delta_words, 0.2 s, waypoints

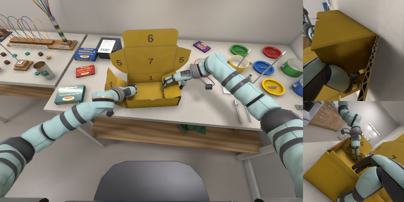R 97 502 388, -33 94 0, -94 -33 -1, 64, tips 13 1 105, 18 78 105, 3 78 106. L -111 521 400, -19 60 78, -97 -1 -22, 0, tips 11 -31 104, 20 -40 105, 3 -42 105. Base. Head 0 52. Camera 552, 0 85 53, 100 0 0

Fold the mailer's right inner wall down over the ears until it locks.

R left 2 away 6 tipright 2 close 4t500504500i500499500m501500500 L down 4 tipaway 1t506467483i495518490m501509495 B500500499 E497500
